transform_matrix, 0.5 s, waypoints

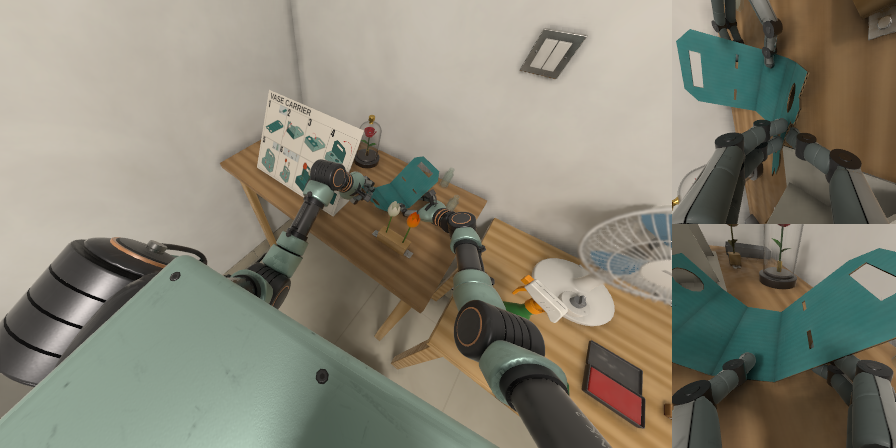R 734 62 22, 58 69 -44, 81 -56 19, 60, tips 0 -40 145, 12 38 147, -12 37 146. L 641 205 76, 63 -26 -73, -67 28 -68, 0, tips 0 9 145, 12 -4 145, -12 -7 147. Base. Head 29 54. Camera 118 36 638, 51 28 -81, 48 -88 0
right matrix: 0.116 0.810 0.575 0.734 0.469 -0.555 0.687 0.062 0.876 0.190 -0.444 0.022; gripper: 0.060; thumb: 0.000 -0.040 0.145; index: 0.012 0.038 0.147; middle: -0.012 0.037 0.146
left matrix: -0.379 -0.675 0.633 0.641 -0.926 0.276 -0.259 0.205 0.000 -0.684 -0.729 0.076; gripper: 0.000; thumb: 0.000 0.009 0.145; index: 0.012 -0.004 0.145; middle: -0.012 -0.007 0.147
base: 0.000 0.000 0.000
head: 0.504 0.940

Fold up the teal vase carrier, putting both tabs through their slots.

right matrix: 0.114 0.809 0.576 0.734 0.472 -0.554 0.686 0.062 0.874 0.194 -0.445 0.022; gripper: 0.061; thumb: 0.000 -0.040 0.146; index: 0.012 0.037 0.147; middle: -0.012 0.037 0.147
left matrix: -0.373 -0.765 0.525 0.676 -0.928 0.308 -0.211 0.179 0.000 -0.565 -0.825 0.098; thumb: 0.000 -0.003 0.139; index: 0.012 -0.001 0.143; middle: -0.012 0.006 0.141
